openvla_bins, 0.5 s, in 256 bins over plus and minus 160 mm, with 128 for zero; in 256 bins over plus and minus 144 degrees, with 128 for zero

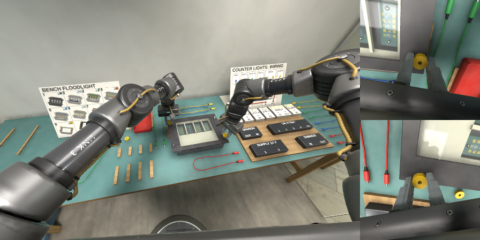R 251 80 719, 0 67 74, -55 -62 56, 24. L -63 13 781, 0 68 74, -100 6 -6, 23. Base. Camera 1530, 0 -67 -74

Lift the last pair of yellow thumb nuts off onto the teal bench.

128 120 120 128 129 129 42 127 119 119 128 128 128 43 128 128 128
